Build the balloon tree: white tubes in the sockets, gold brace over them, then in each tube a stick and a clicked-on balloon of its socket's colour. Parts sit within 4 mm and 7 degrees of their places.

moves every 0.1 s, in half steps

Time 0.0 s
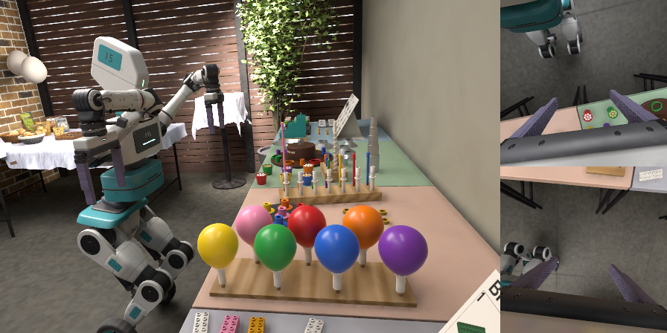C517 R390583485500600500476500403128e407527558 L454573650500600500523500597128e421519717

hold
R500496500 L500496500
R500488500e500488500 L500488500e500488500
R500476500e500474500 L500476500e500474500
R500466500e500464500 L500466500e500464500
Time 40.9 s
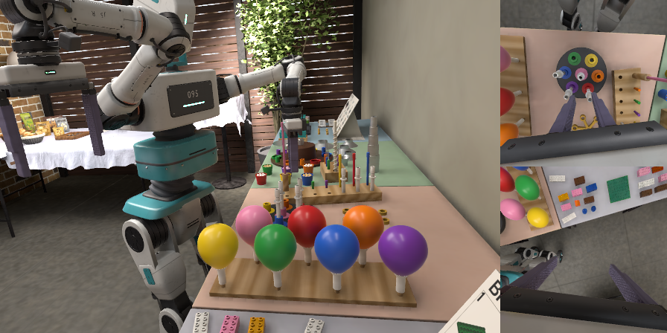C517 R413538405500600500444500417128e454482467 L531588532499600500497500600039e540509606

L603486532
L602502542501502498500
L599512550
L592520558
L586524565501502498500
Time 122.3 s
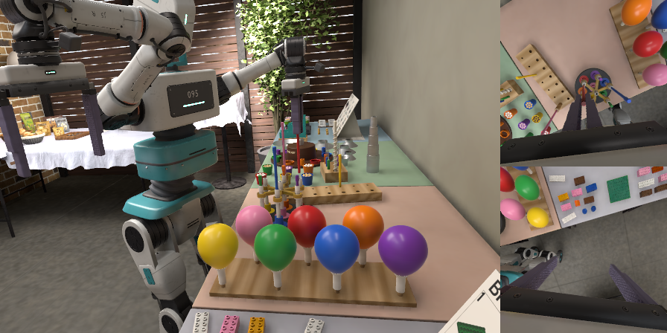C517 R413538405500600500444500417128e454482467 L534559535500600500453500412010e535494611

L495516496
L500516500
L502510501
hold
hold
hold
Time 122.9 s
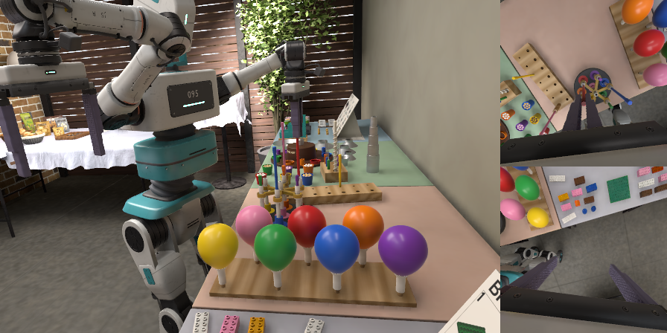C517 R413538405500600500444500417128e454481467 L534562535499600500453499412010e536496610

L502504501501500498500
L504510501
L502516501
L502522501
L502524501
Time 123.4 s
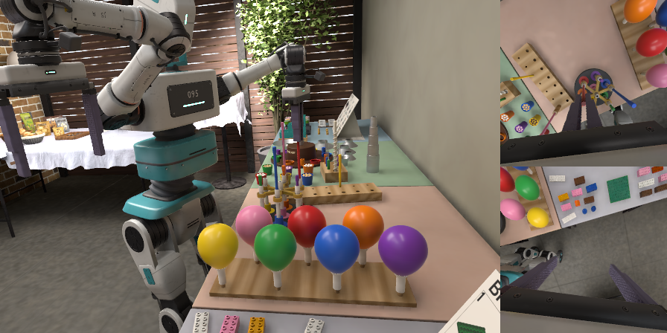C517 R413538405500600500444500417128e454481467 L534566535500600500453500412010e536497610

L500524500
L500522500
L500520500
L500512500
hold
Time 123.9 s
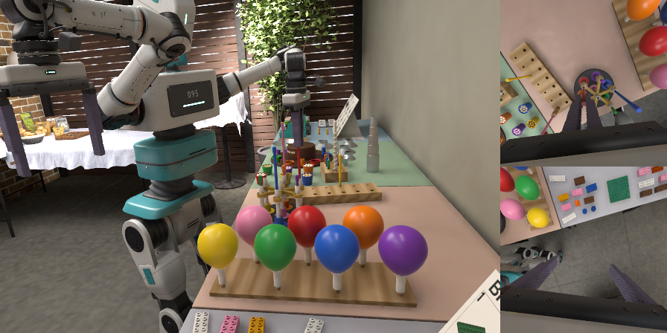C517 R413538405500600500444500417128e454481467 L534570535500600500453500412010e537499610

hold
hold
L500504500500500500526
hold
hold
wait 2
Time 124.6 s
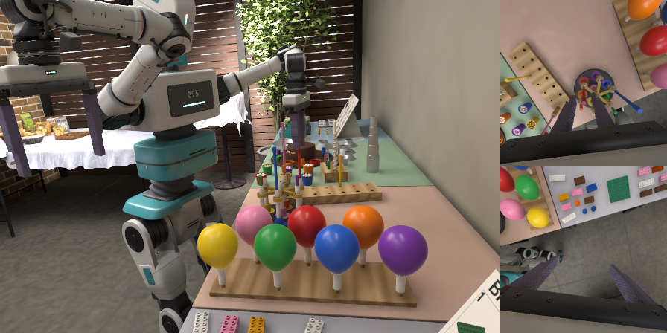C517 R413538405500600500444500417128e454482467 L534571535500600500453500412036e537499610

hold
hold
hold
hold
hold
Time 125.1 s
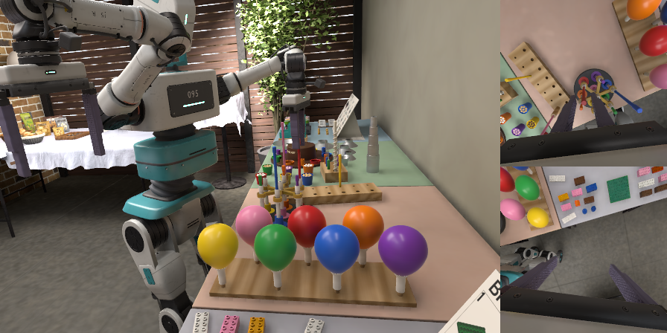C517 R413538405500600500444500417128e454481467 L534571535500600500453500412036e537499610

L520500492e499494491
L540502486
L564504492500502500500
L578508507
L575514540501502498500
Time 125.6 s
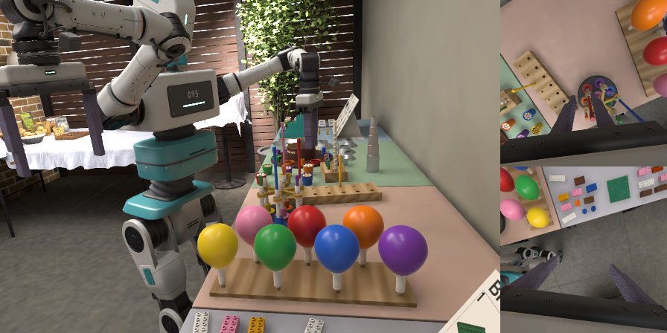C517 R413538405500600500444500417128e454482467 L547571534500600500453500412036e538500609

L565520570501502498500
L554520590
L546522597500502500500
L539524599e478522579
L541526598500502500500e476524572
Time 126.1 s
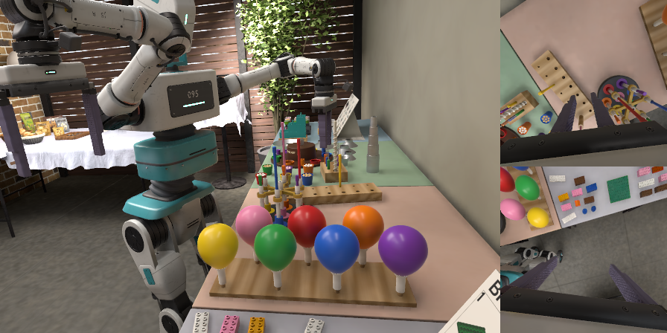C517 R413538405500600500444500417128e453482467 L561577557500600500451500413036e534507628

L544526595e474522565
L549528592501502498500
L556530584
L558532574502502501500
L550530552502502501500
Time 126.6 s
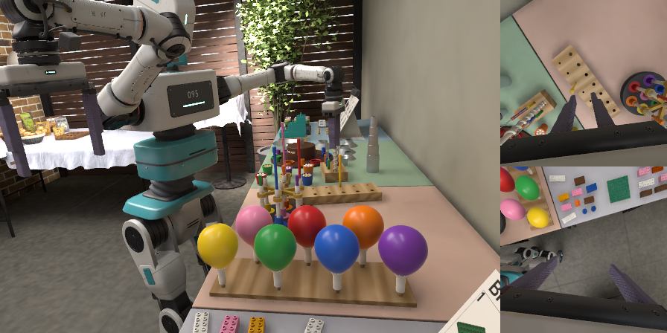C517 R413538405500600500444500417128e453482467 L575585581500600499450500414036e529514640

L538528532
L521524513
L506520502
L501514498
L499510497
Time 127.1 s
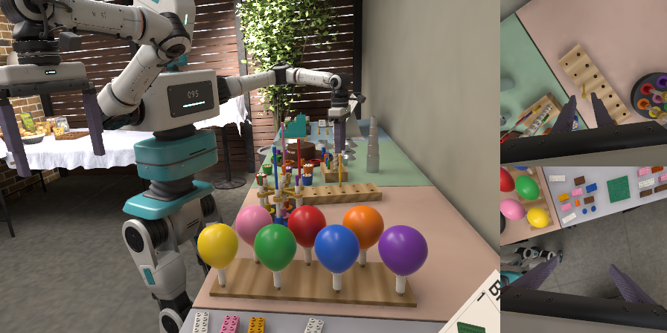C517 R413538405500600500444500417128e453482467 L580591585500600500449500414036e530515640

hold
hold
hold
L500514500
L500530500
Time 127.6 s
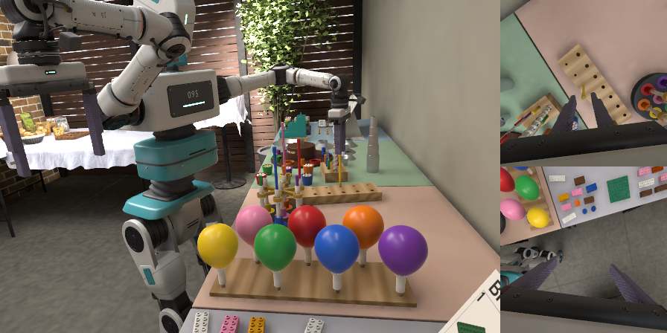C517 R413538405500600500444500417128e454482467 L580592585501600500449500414036e530516640

L500540500500502500500
L501538498500502500464
L501524498
L500510500
hold
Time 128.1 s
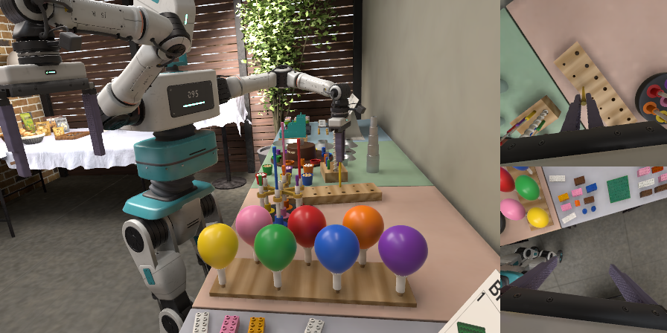C517 R413538405500600500444500417128e454482467 L580600585500600500448500414011e531518639

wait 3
L500502500
hold
hold
L500488500
L500474500
L500460500
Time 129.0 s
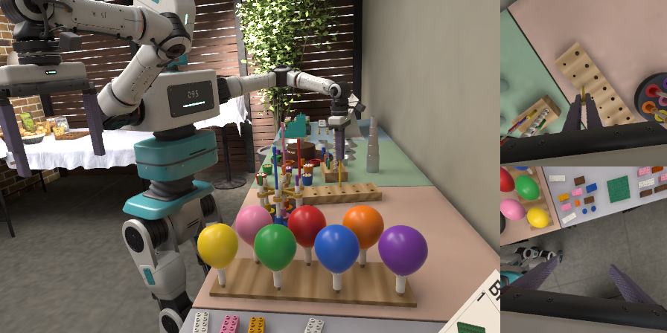C517 R413538405500600500444500417128e454482467 L580598585500600500448500414010e530517640

L497454501
L483458501
L465466499e485488520
L438466496500498500500
L417462491
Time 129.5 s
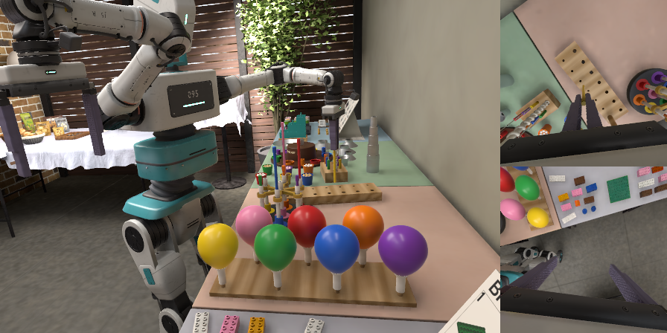C517 R413538405500600500444500417128e454482467 L575588585501600500449500414010e527515644

L408460484499498502500
L408462478
L408462473
L410464468501498503500
L410464461
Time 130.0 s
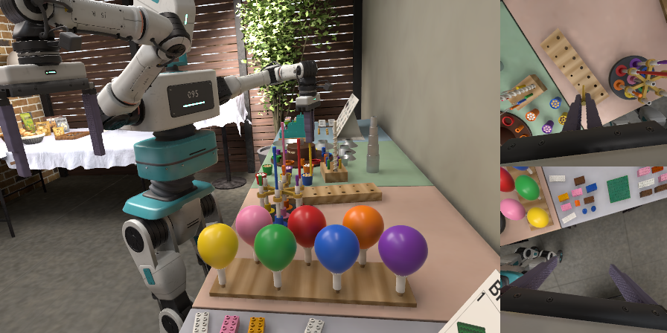C517 R413538405500600500444500417128e454482467 L548577578501600500450500413010e523515649

L411464458
L415464453499498502500e515466473
L418464448e520456460
L420466442499498502500e523452449
L422466436e524446434
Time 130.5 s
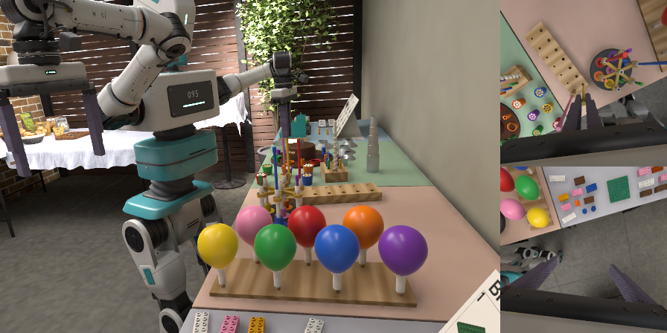C517 R413538405500600500444500417128e454482467 L527568567501600500451501413010e527505640

L428468432499498502500e523442425
L431470429
L438474427
L448478430
L461488445499498502500
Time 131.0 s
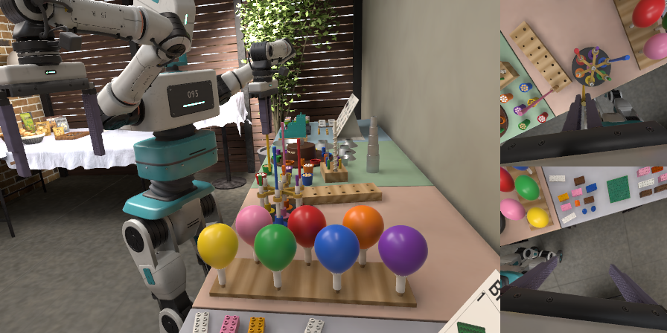C517 R413538405500600500444500417128e454482467 L508559547501600501452501412010e532491618

L477498463
L489510482
L497516495
L500516500
L500510500
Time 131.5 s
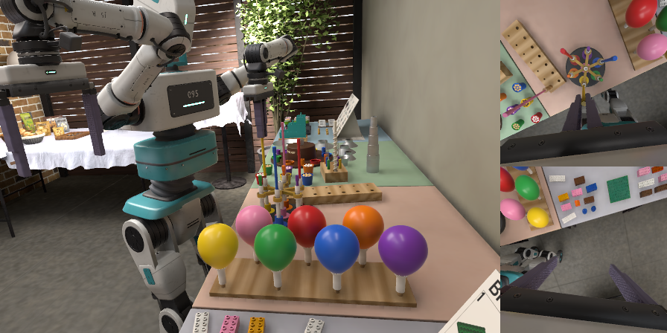C517 R413538405500600500444500417128e454482467 L505562542500600500453500412010e533490611

hold
hold
hold
L501504498
L501508498497500501500
L501514498e497500501
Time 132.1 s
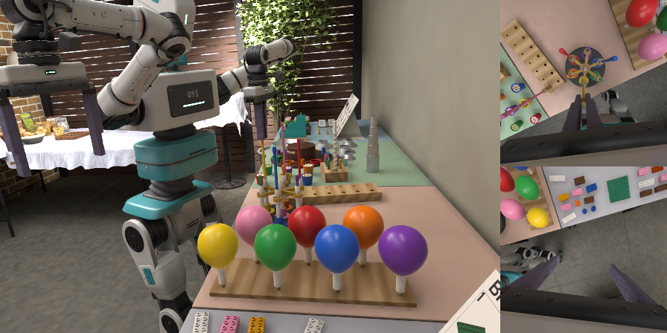C517 R413538405500600500444500417128e454482467 L505563542500600500453500412010e533490611

L500520500e501502498
L498522499
L500524500
L500524500
L500520500
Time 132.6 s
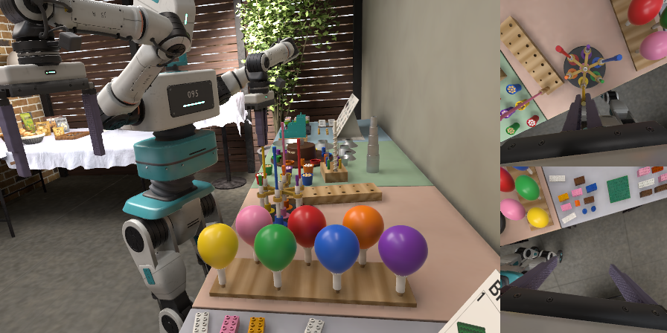C517 R413538405500600500444500417128e454481467 L505569542500600499453499412010e534492611

hold
hold
L500502500500500500526
hold
hold
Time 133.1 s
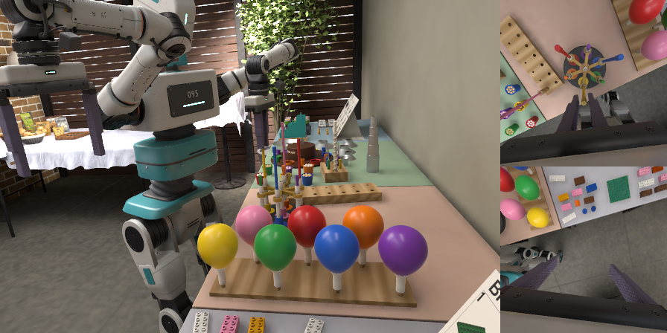C517 R413538405500600500444500417128e454481467 L505570542500600499453499412023e534493610

L500502500
hold
hold
L515500492503500503500
L534498486504502508500
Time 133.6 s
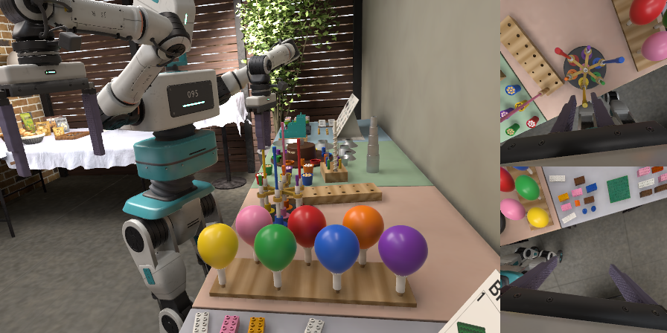C517 R413538405500600500444500417128e454481467 L507570541498600501453500412036e535493610

L557498481506502513500
L577496484509502516500
L583494504511502518500
L575496527509502518500
L559506558509502516500
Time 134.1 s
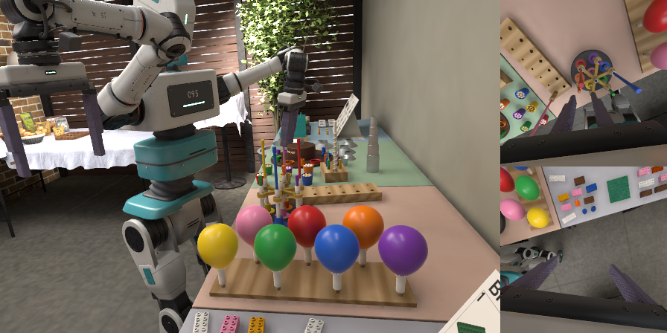C517 R413538405500600500444500417128e454481467 L526569542482598509451499413036e537500611

L545516580509502516500e496522549
L528526592511502518500
L515534594511502518500
L505544592513502519500
L500550589513502517500
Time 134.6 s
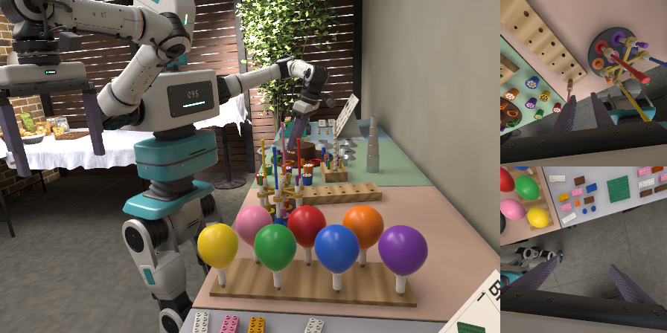C517 R413538405500600500444500417128e453482467 L532578567465592519450499413036e536508625

L496556581511502516500
L492556573511502516500
L491550558510502514500
L491540539507500511500
L491528520
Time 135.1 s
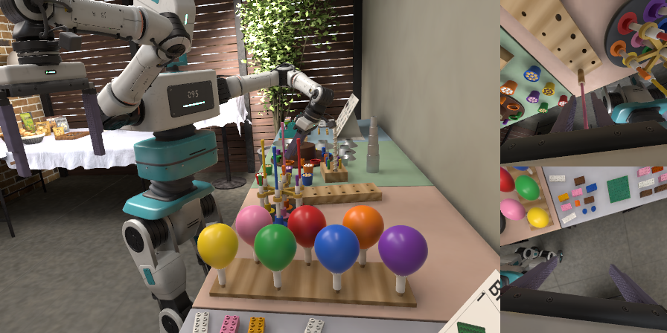C517 R413538405500600500444500417128e453482467 L530592583454585527449499414036e534516632

L491520508
L492512504e500498500
L497508503
hold
hold
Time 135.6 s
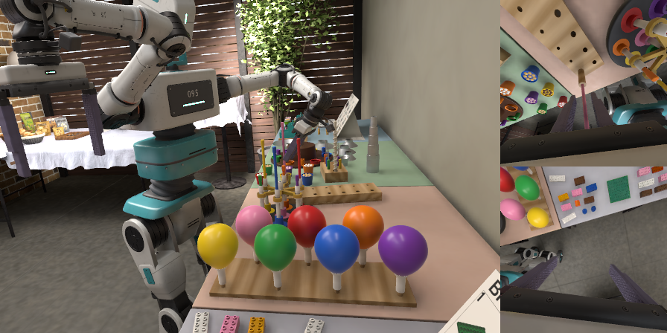C517 R413538405500600500444500417128e454481467 L528594584454585527449500414036e534516633

hold
L495508503
L487520506
L484532509500502500500
L482536511
L484534511
